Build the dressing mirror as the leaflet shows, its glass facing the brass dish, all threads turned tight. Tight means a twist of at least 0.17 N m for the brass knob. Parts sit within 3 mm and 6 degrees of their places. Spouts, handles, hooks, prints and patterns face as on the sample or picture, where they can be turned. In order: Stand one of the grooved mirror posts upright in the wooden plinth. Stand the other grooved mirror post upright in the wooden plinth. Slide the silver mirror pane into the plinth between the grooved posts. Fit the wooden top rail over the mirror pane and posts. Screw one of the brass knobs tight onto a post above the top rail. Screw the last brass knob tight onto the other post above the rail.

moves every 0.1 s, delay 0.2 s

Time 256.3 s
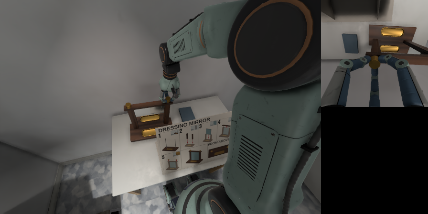C553 R510622355500600499417501556022t500481647i517509646m484510647e537515286

R500501501500556501500
R500501501500557500500
R500501501500556500500
R500501501500556500500
R500500501500555500500
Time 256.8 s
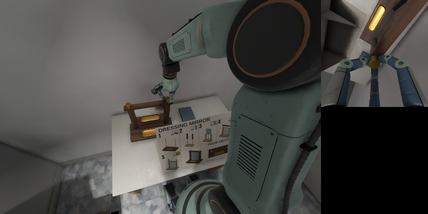C553 R510622355500600499497501600022t500481647i516509646m484510647e537515286

R500500501501557500500
R500501500501556500500
R500500500500557501500
R501500500500556501500
R500500500500556500500
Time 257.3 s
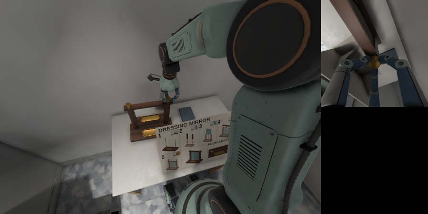C553 R510622355499600499590501544022t500481647i516509647m483510647e537515286

R500500500500557500500
R500500500500557500500
R500500500500555500500t499508497i494498497m508492495
R500500500500555500500t500503499i498499499m503497499
R500500500500552500500t500499500i501501500m499500500
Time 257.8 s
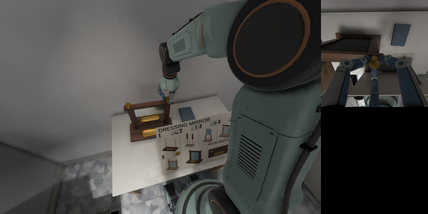C553 R510622355500600499588500453022t500481647i516509647m483510647e537515286

R500500500500534500500t500497500i503502500m497501500
R500501500500512500500t500495500i504503500m495502500
Rt500491499i507504500m492504499
R500500500t500494499i505503500m495503499
hold
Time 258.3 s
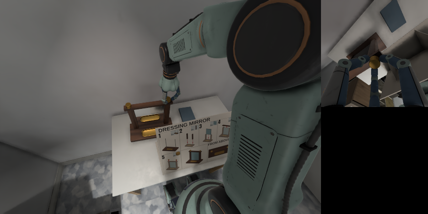C553 R510622355500600499555499416037t500474647i522513647m477513647e537515286

R500500500500493500500
R500500500500473499500
R500500500500454499500
R500500500500445500500
R500500500500444500500
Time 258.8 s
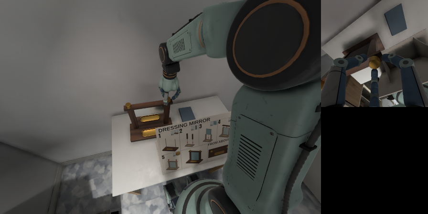C553 R510622355500600499581499442040t500472646i524514647m475514646e537515286

R500500500500443500500
R500500500500443500500
R500500500500443500500
R500500500500444500500
R500500500499445500500
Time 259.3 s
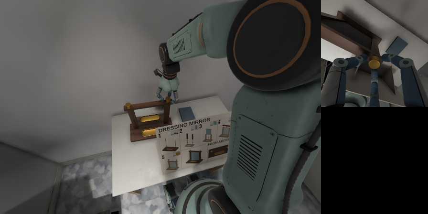C553 R510622355500600500591500542040t500472646i524514647m475514646e537515285

R500500500500445499500
R500500500500444500500
R500500500500443500500
R500500500500444500500
R500500500500444499500
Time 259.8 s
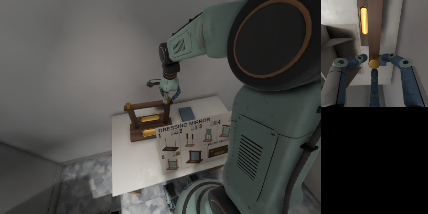C553 R510622355500600500499500600040t500472646i524514647m475514646e537515286

R500500500500444499500
R500500500499445500500
R500500500499443500500
R500500500500443500500
R500500500500445500500
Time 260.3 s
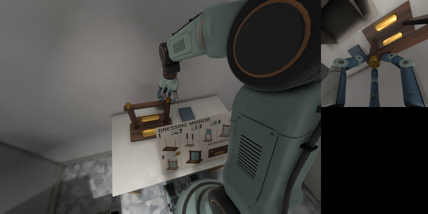C553 R510622355500600499413500549040t500472646i524514647m475514646e537515286

R500500500500445499500
R500500500500444499500
R500500500500444500500
R500500500500444500500
R500500500500444500500
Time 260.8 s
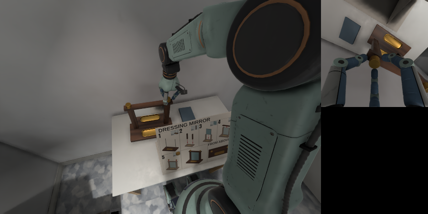C553 R510622355500600499408500460040t500472646i524514647m475514646e537515286

R500500500500443500500
R500500500500443500500t500507500i493496500m507496500
R500500500500444500500t500511500i489494500m510494500
R500500500500458500500t500511500i489494500m510494500
R500500500500499500500t500501500i497498499m503498499
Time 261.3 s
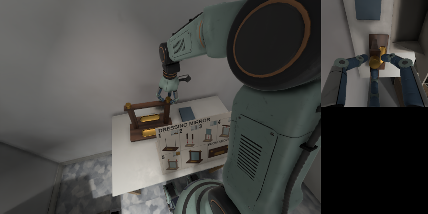C553 R510622355500600499497499400025t500480646i517510647m482511647e537515286

R500500500500537500500t500503498i494496496m506497497
R500501500500553500500t500506496i490494493m510494494
R500500500500557500500t500507496i489495494
R500500500500556500500t500506497i489496495
R500500500500556500500
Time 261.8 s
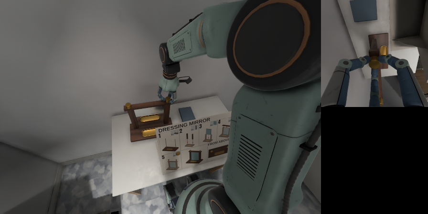C553 R510622355500600499440499420022t500481645i517508646m483510646e537515286

R500499500500556500500
R500499500500556500500
R500500501500557500500
R500500501500556500500
R500499500500555500500i488498495m508493496
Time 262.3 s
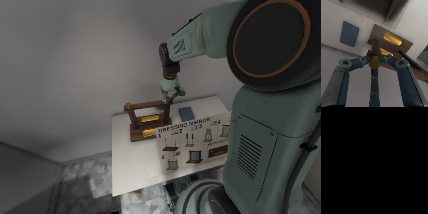C553 R510622355500600499401500513022t500481645i517508646m484510646e537516286

R500499500500557500500
R500500500501556500500
R500500501501556500500
R500499501500556501500
R500500501500555501500
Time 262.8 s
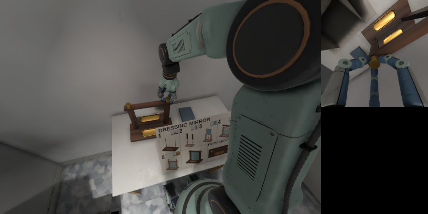C553 R510622355500600500461501592022t500481645i516509646m483509646e537515286

R500500500500556500500
R500500500500557500500
R500500500500556500500
R500499500500556500500
R500500500501557500500
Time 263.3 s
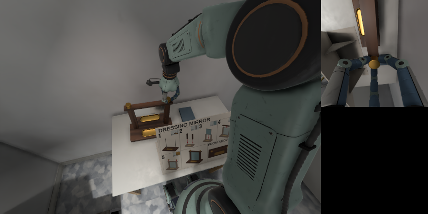C553 R510622355500600499568501574022t500481645i516509646m482509646e537516286

R500500500501556500500i490497496m510495495
R500499500500556501500
R500500500500556501500
R500500500500556500500
R500500500500556500500t500504499i493498497m506496497
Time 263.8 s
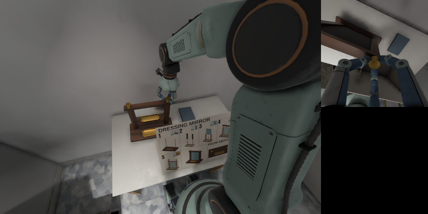C553 R510622355500600499599500489022t500481645i516509646m483510646e537516286

R500500500500557500500t500501500i498500500m501499500
R500500500500550500500t500498500i501501500m499501500
R500500500500529500500t500496500i503502500m497502500
Rt500493500i506504500m494503500
Ri507505500
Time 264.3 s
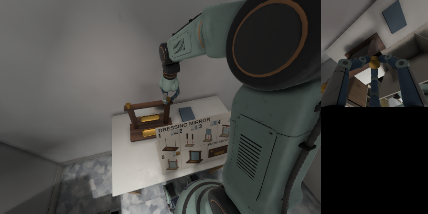C553 R510622355500600499555499417027t500479646i518510647m481511646e537516286

Rt500496501i505503500
R500500500500493500500i502501500
R500500500500472500500t500499501
R500500500500453500500t500499500
R500500500500446500500
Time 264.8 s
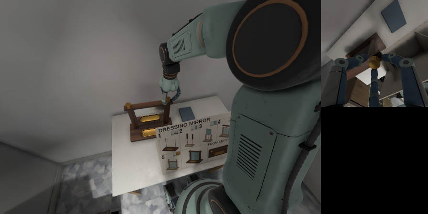C553 R510622355500600499575500434039t500473647i524514647m476513647e537516286

R500500500500444500500
R500500500500444500500
R500500500500443500500
R500499500500443500500
R500499500500444500500
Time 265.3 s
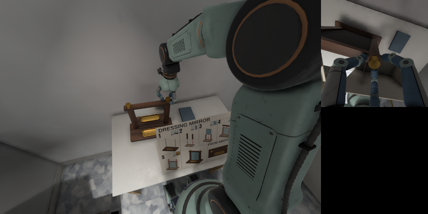C553 R510622355500600499598500522040t500472646i524514647m476513647e537516286

R500500500500444500500
R500500500500444500500
R500500500500444500500
R500500500500445500500
R500500500500444500500
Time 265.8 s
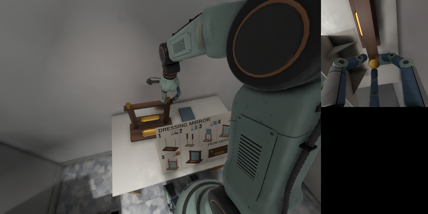C553 R510622355500600499520501598040t500472646i524514647m476513647e537515286

R500500500500444499500
R500500499500444499500
R500500499500444500500
R500500500500444500500
R500500500500444500500
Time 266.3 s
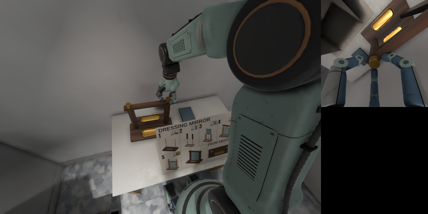C553 R510622355500600499433500574040t500472646i524514647m476513647e537515285

R500500500500444499500
R500500500500444499500
R500500500500444500500
R500500500499445500500
R500500500500443499500
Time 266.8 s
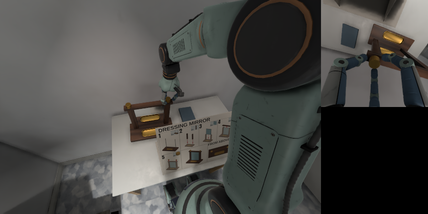C553 R510622355500600500402500480040t500472646i524514647m476513647e537515285

R500500500500444500500
R500499500500444500500
R500500500500443500500t500508500i493496500m507496500
R500500500500444500500t500512500i490494500m511494500
R500500500500458500500t500512500i489494500m511494500
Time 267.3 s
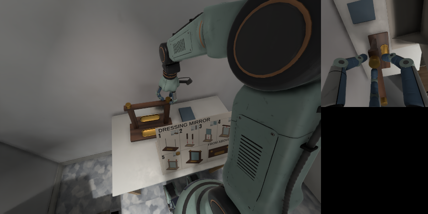C553 R510622355500600499469499405037t500474647i523513647m477513647e537515285

R500500500500500500500t500503499i496498498m504498498
R500500499500537500500t500504497i493496496m507497496
R500501500500553500500t500507495i490494493m510494493
R500500500500556500500i490495495m509494495
R500499500500557500500
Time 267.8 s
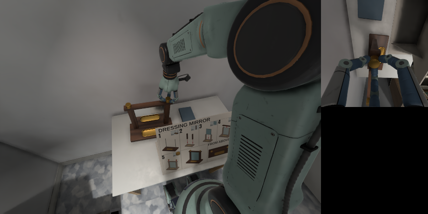C553 R510622355500600499458499409023t500481646i517509646m484509646e537515285

R500499500500556500500
R500499500500556500500
R500499500500555500500
R500499500500556500500
R500499500500556500500
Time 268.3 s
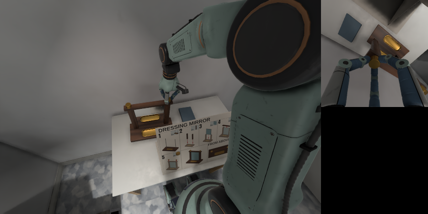C553 R510622355500600499400500501022t500481646i517509646m484509646e537515286

R500499499500557500500
R500499499500555500500
R500499500501555500500
R500499500501556500500
R500499499500557501500
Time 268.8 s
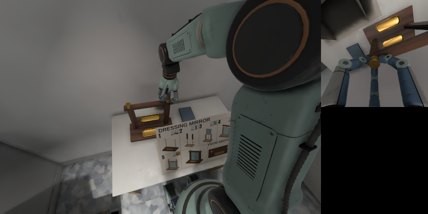C553 R510622355500600499451501587022t500481646i517509646m484509646e537515286

R500500500500556501500
R500499500500556500500
R500499499500556500500
R500500500500556500500
R500499500500556500500
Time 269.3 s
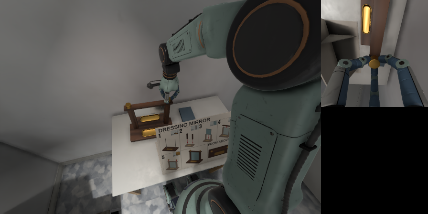C553 R510622355500600499550501586022t500481646i517509646m484509646e537515286

R500499500501557500500
R500499500501557500500
R500499500500555501500m508493495
R500500500500556501500
R500499500500557500500
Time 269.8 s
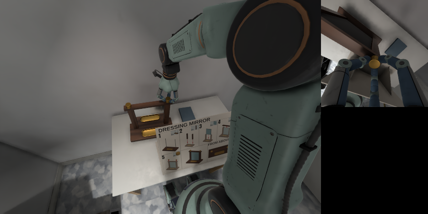C553 R510622355500600499599500510022t500481646i517509646m484509646e537515286

R500499500500556500500t500504498i494497497m505496497
R500500500500555500500t500501500i498499500m501499500
R500499500500549500500t500499500i501501500m499501500
R500499500500528500500t500497500i503502500m497502500
R500500500t500494500i506504500m494503500
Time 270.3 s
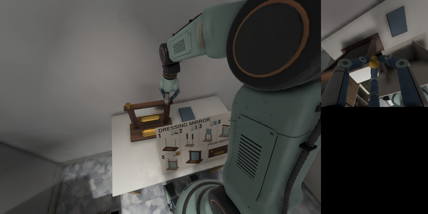C553 R510622355500600499561499421025t500480646i518510647m482510646e537515286

R500501500500501500500t500493500m494504500
Rt500496500
R500500499500493500500t500498500
R500500499500472500500
R500500500500453500500
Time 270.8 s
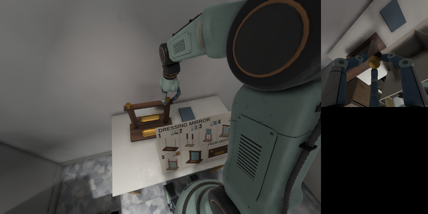C553 R510622355500600499558499418039t500473646i524513647m476514646e537515286

R500500500500446499500
R500500500500445499500
R500500500500444500500
R500500500500444500500
R500500500500445500500
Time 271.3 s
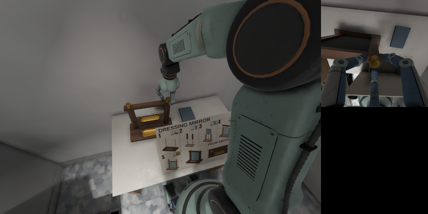C553 R510622355500600499600500502040t500472646i524514647m476514646e537515286

R500500500500444500500
R500500500500445500500
R500500500499444500500
R500500500499443500500
R500500501500444500500
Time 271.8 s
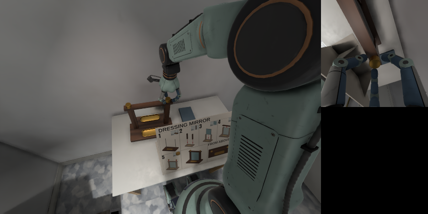C553 R510622355500600499549501587040t500472646i524514647m476514646e537515286

R500500500500443500500
R500500500500444499500
R500500500500443499500
R500500500500443500500
R500500500500445500500
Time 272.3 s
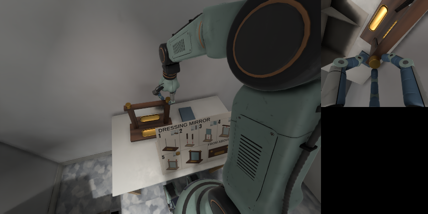C553 R510622355500600499449501586040t500472646i524514647m476514646e537515286

R500500500500444500500
R500500500500444500500
R500500500500444499500
R500500500500444499500
R500500500500445500500
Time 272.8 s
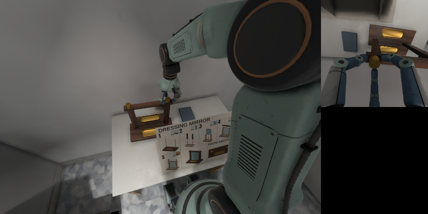C553 R510622355500600499400500499040t500472646i524514647m476514646e537515285

R500500500500443500500
R500500500500445499500
R500500500500445499500
R500500500500444500500t500507500i493496500m506496500
R500500500500443500500t500511500i490494500m510494500
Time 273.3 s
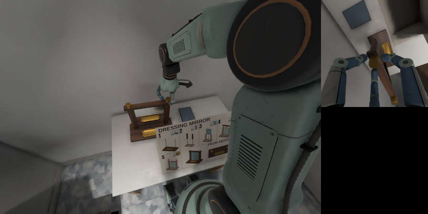C553 R510622355500600499449500414040t500472646i524514647m476514646e537515286

R500500500500458500500t500511500i490494500m510494500
R500500500500499500500t500501500i497498499m502499499
R500500500500538500500t500503498i494496496m504498497
R500500500500554500500t500506496i490494494m508495495
R500500500500557500500t500507496
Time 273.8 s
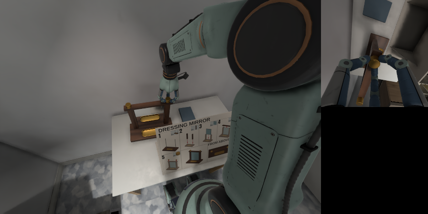C553 R510622355500600499478499403024t500480647i517509647m483511646e537515285

R500500500500556500500i490496495m508494496
R500500500500556500500m507493496
R500499500500557501500i491497496
R500499500500556501500
R500500501500555500500
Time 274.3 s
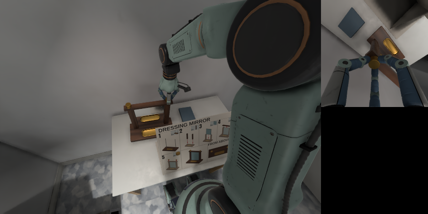C553 R510622355500600499404500471022t500480645i516508646m483510646e537515286

R500500501500556500500
R500499500500556500500
R501499500500556500500
R501500500500556500500
R501500500500556500500
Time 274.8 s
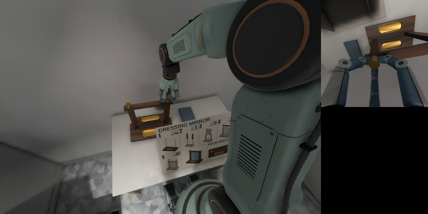C553 R510622355500600499427501568022t500481645i516508646m483510646e537515286

R501499500500556500500m506492496
R501499500500556500500
R501500500500556500500
R501500499500556500500
R501499499501557500500
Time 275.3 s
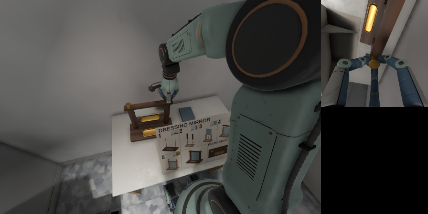C553 R510623355500600499521501598022t500480645i516508646m483510645e537516286

R500499499501556500500
R500500499500556501500
R500500499500557501500
R500499499500556500500
R500499499500556500500
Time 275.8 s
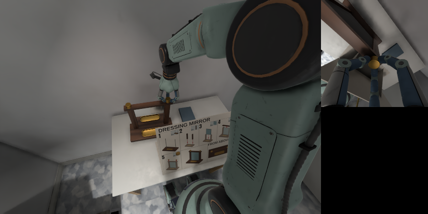C553 R510623355500600499595500530022t500480645i516509646m483510645e537516286

R500500499500556500500
R500500499500557500500t500504499i494498498m504495498
R499500499500557500500t500501500i499500500m501499500
R499500499500550500500t500499500i501501500m499501500
R499500499500528500500t500497500i503502500m497502500
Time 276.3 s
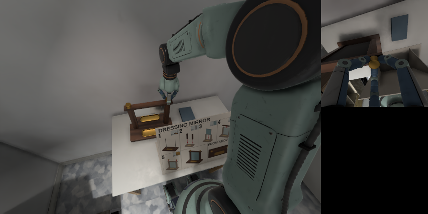C553 R510623355500600499574499433023t500480646i517509646m483510646e537516286

R500500500500509500500t500494500i506504500m495502500
Rt500494500i507505499m494502500
Ri505504500m496502501
R500500500500493500500t500498501
R500500500500472500500
